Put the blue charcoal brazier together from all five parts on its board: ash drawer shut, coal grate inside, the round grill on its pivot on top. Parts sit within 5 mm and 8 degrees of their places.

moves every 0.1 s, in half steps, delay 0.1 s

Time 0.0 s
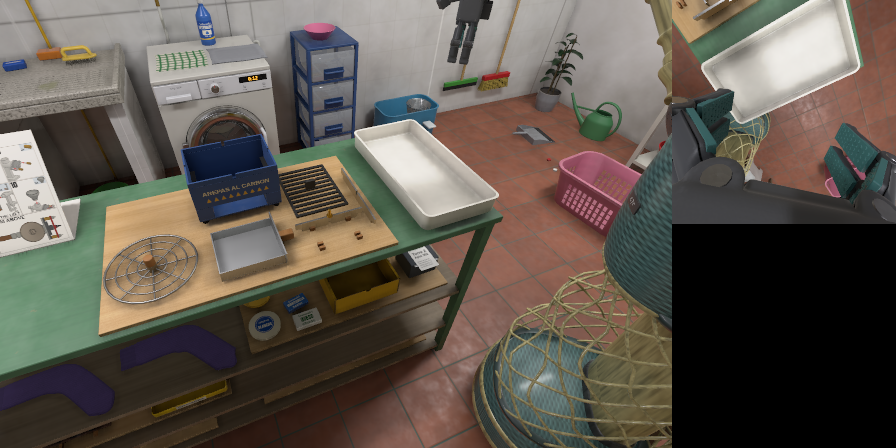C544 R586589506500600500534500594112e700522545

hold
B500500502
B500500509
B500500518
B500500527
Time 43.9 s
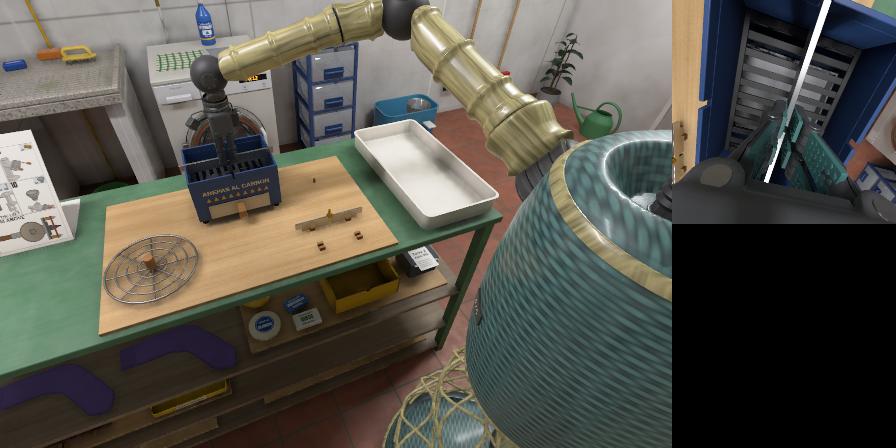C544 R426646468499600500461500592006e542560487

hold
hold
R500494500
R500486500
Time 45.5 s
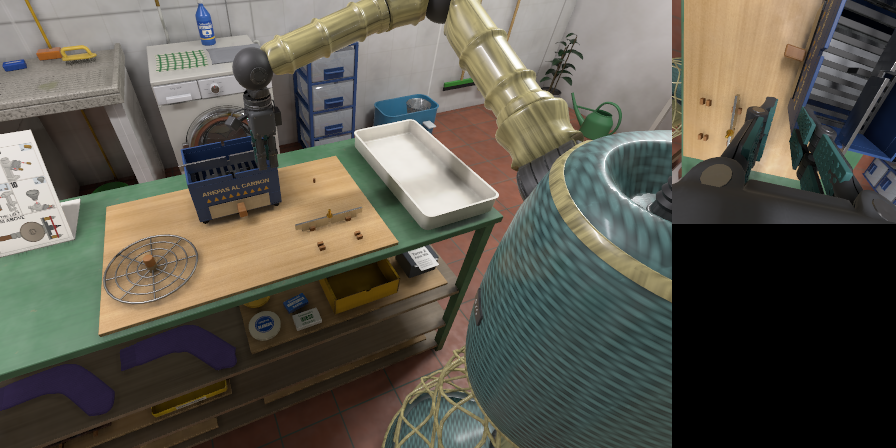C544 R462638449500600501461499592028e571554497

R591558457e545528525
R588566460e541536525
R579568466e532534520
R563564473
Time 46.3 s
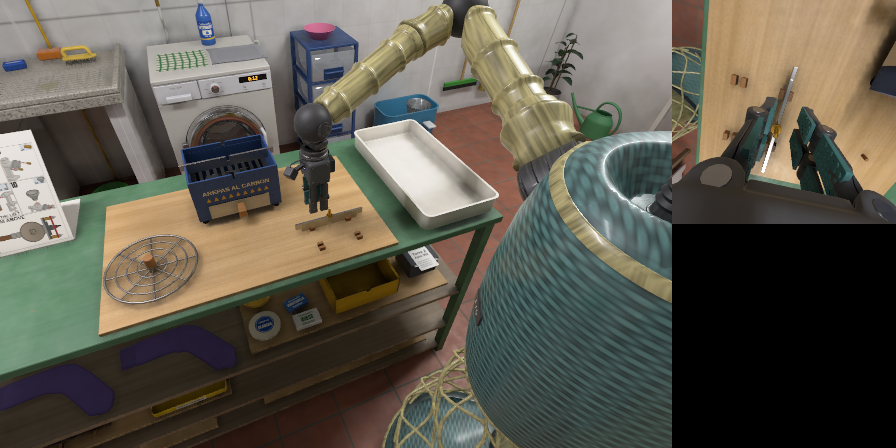C544 R490662437500600501461500592028e581564504

hold
hold
hold
R498500499
R497500498
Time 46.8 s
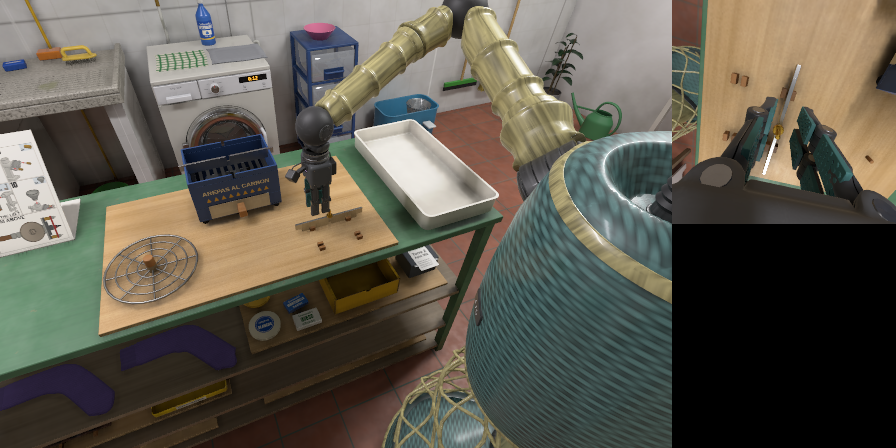C544 R490662437500600500461500592028e581564504

hold
hold
hold
R500508500
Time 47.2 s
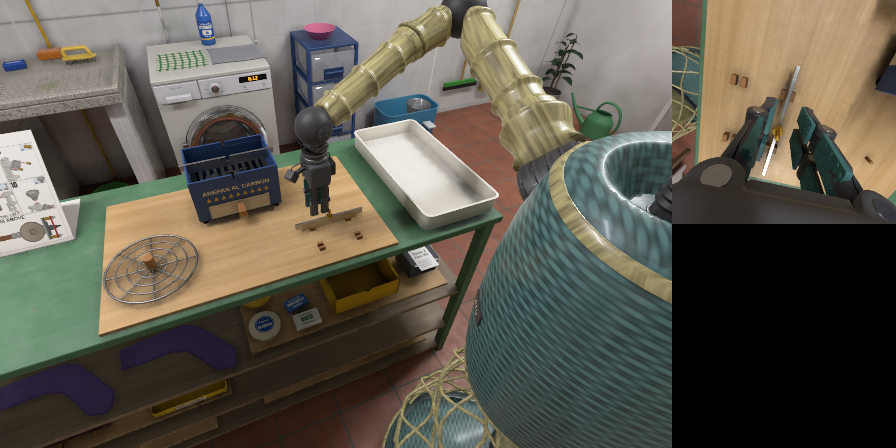C544 R490662437500600500461500592028e581563504

R498518499
R498532499
R500544500e485516502
R500544500e485518502
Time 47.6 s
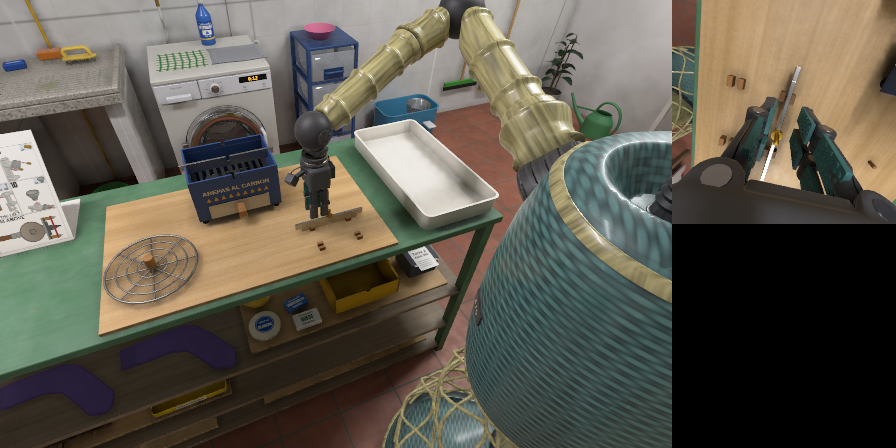C544 R490668437501600500461500592028e578565504

R500538500e486514501
R501526498
R501514498500500500472
R501506498
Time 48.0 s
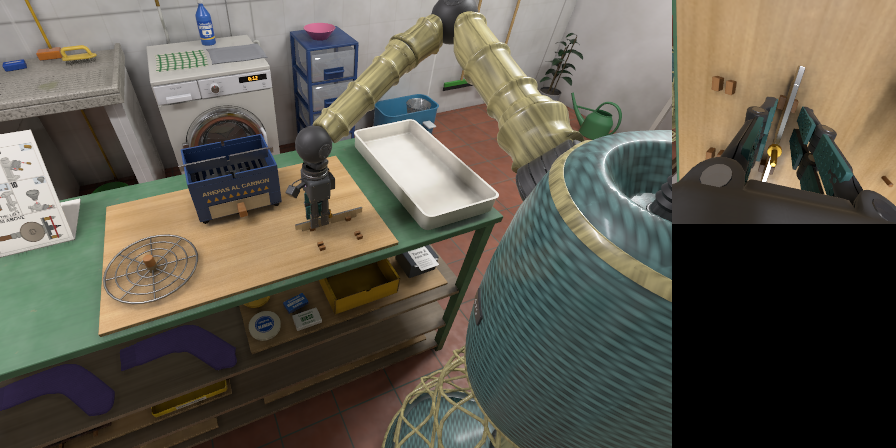C544 R490675437501600500461500592028e576567504

hold
hold
R500494500
R500484500
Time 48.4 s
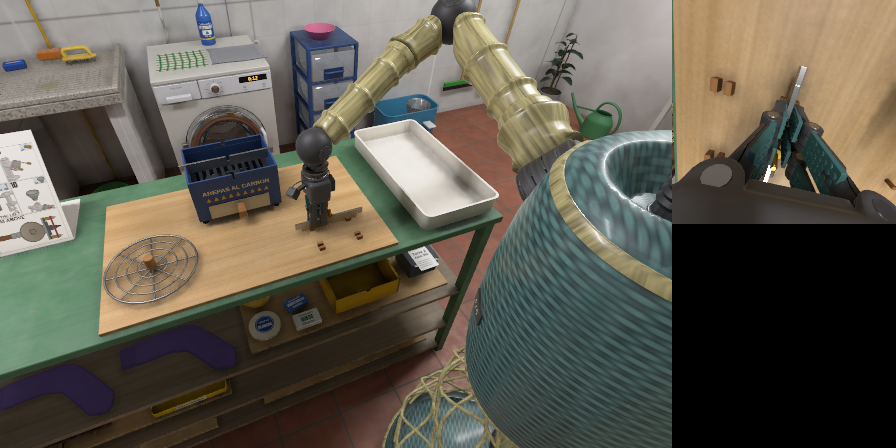C544 R490675437501600500461500592006e576567504

R498460499500498500500
R493438500500496500500
R482418506503486499500e514480497
R468406511501476498500
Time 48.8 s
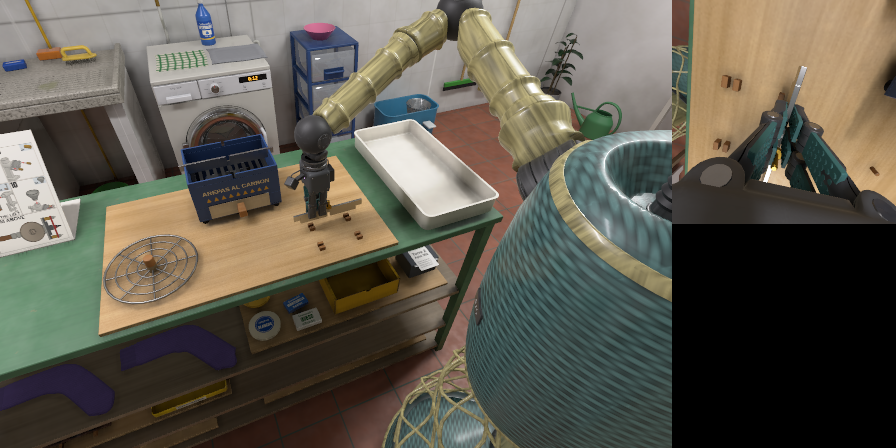C544 R488663438500600500457500590006e580564504

R450406517500464500500
R435412522500454500500
R429422525501448498500e470476484
R428432526501446498500
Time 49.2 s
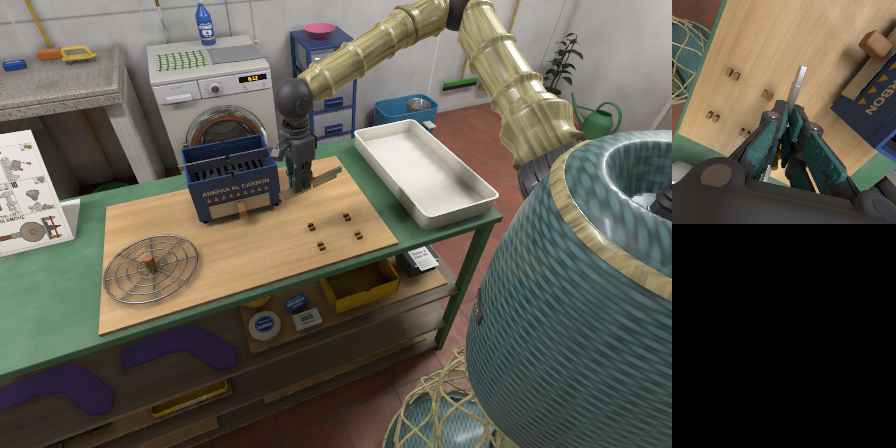C544 R475644442501600500430501571006e576558501

R427442528502446501500
R427448528502446501500
R428458526502444501500e455494482
R426466525502444501500e454502484
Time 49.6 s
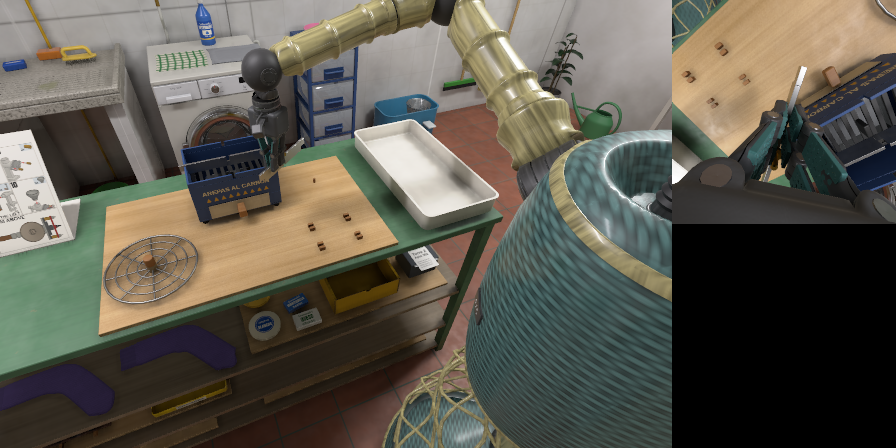C544 R459633448501600500407501536006e567554497

R427476528502446501500
R427482528500446500500
R426486525502446501500
R427492524502446501500e447510479
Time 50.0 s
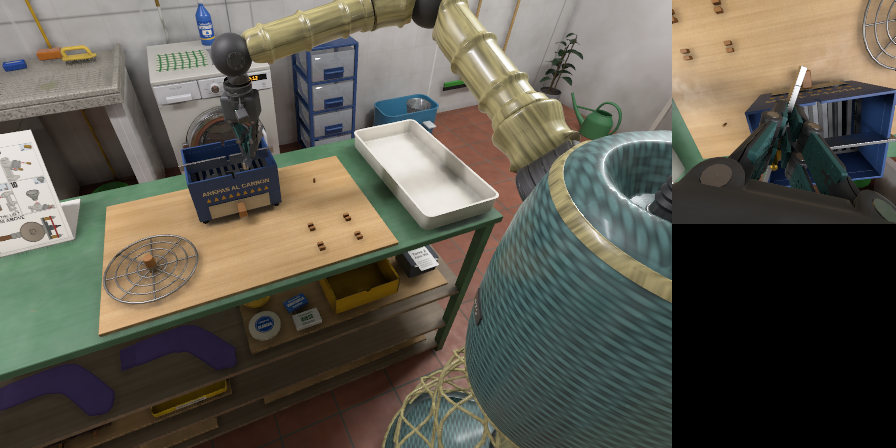C544 R443629454501600500400501495006e556555492

R434504523502450501500e451518484
R444516522502458501500
R463522515502472501500
R479522508502484501500
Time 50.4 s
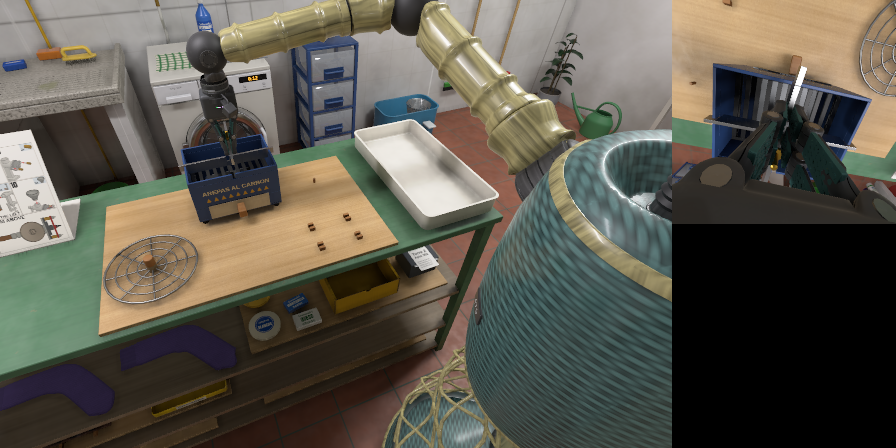C544 R430632459502600500407501465006e546558488

R492516502501492503500
R498508499
R501504498502500501500
R501500498
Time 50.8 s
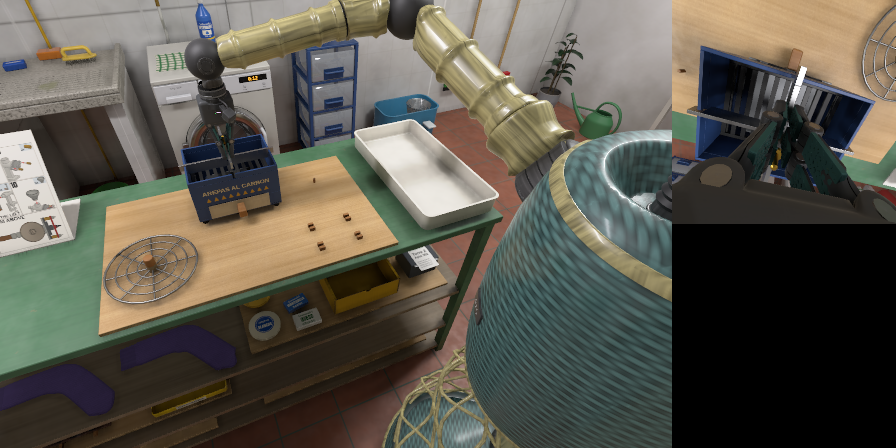C544 R429635459500600500408500461006e545560488

hold
hold
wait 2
R502496497
R504496498
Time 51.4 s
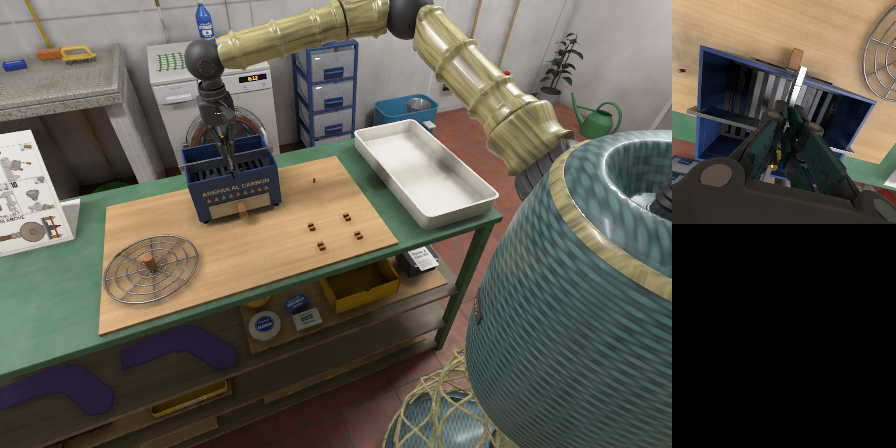C544 R429635459501600500408501461006e545559488

hold
hold
hold
R499500497
R501502498
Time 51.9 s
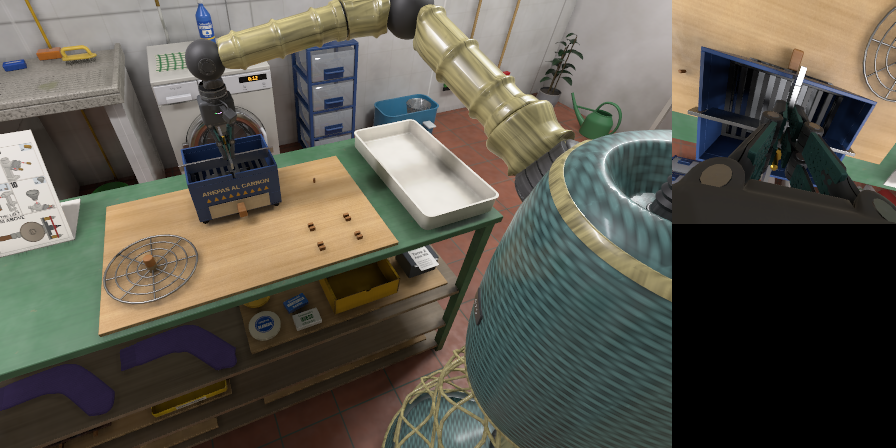C544 R430635459501600500408500461006e545559488

R500508500
R500512500
R501516498
R501518498
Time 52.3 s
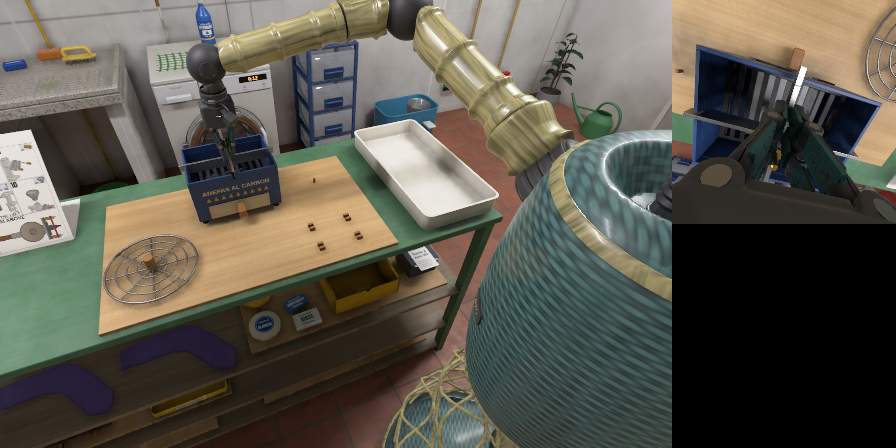C544 R430638459501600500408501461006e545560489

R499520497e498514503
R499520497
R501518498
R501516498
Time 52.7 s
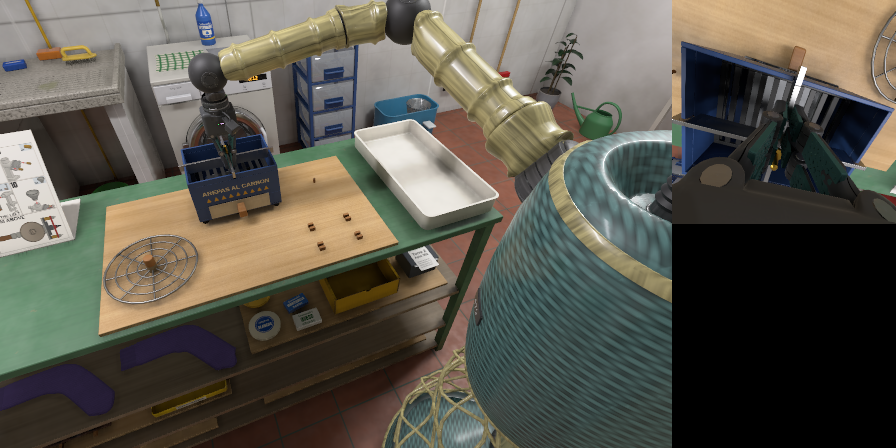C544 R429643459501600500408501461006e544563489

R501510498
R501506498
hold
hold
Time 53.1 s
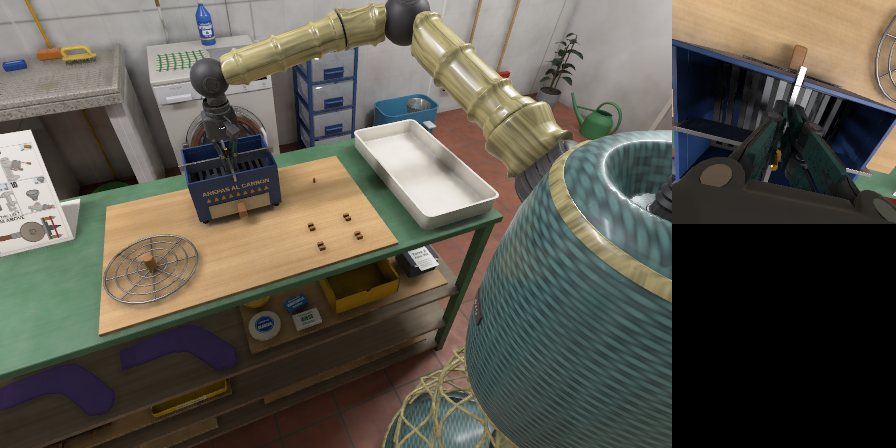C544 R429645459500600500408500461006e544563489

R501502498500500500516
hold
hold
hold
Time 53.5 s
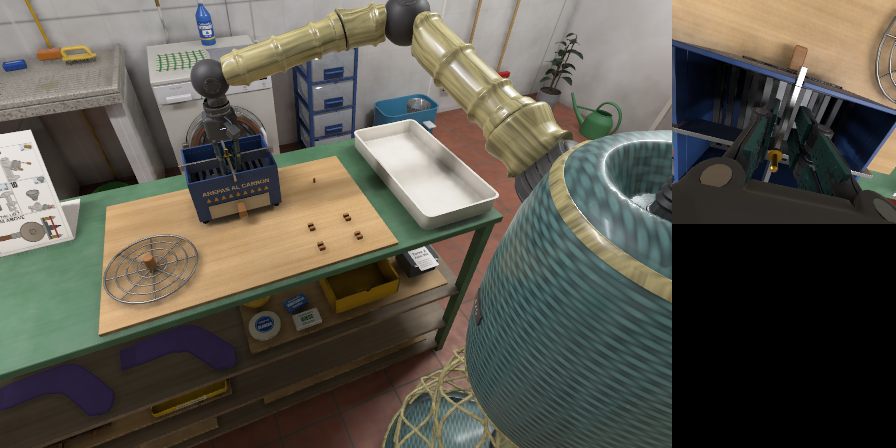C544 R430645459500600500408500461022e544564489

R500496500
R500490500
R499482497
R498468492
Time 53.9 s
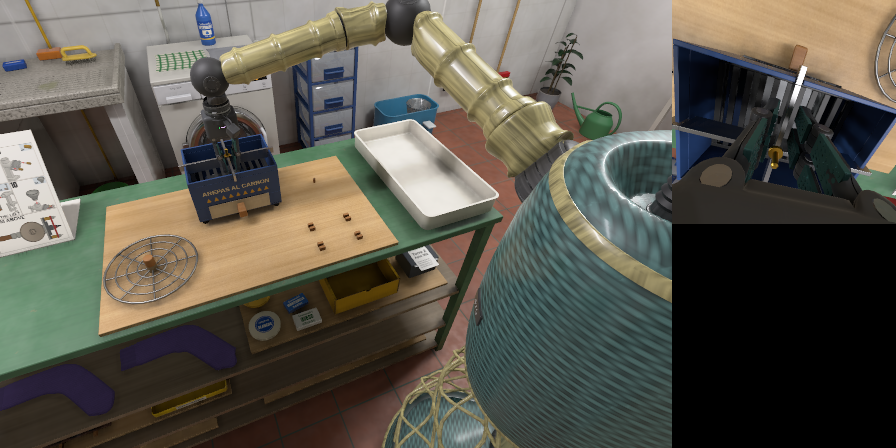C544 R430643459500600500408500461022e544563489

R495454481
R487450459e484480483
R477458437500500500524e469484474
R466480416e453484462
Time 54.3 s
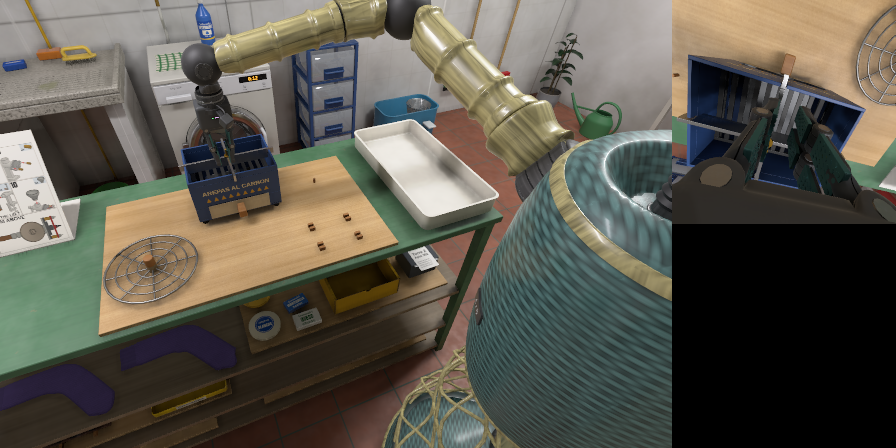C544 R427634451500600500408500461025e541559486

R458500404e440488452
R450520402e430496446
R445534406500498500500e427508444
R441544413e425518443
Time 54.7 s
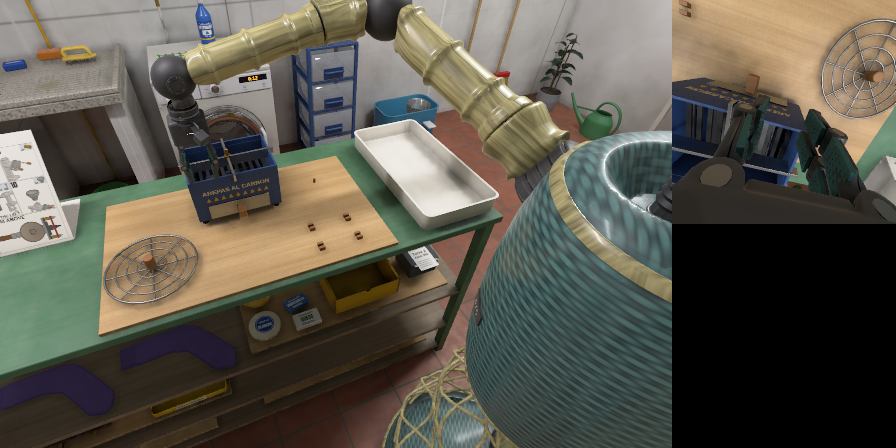C544 R416637430501600500408501461046e526558474

R438550418e424526440
R438556420
R437560422
R438562425501498503500
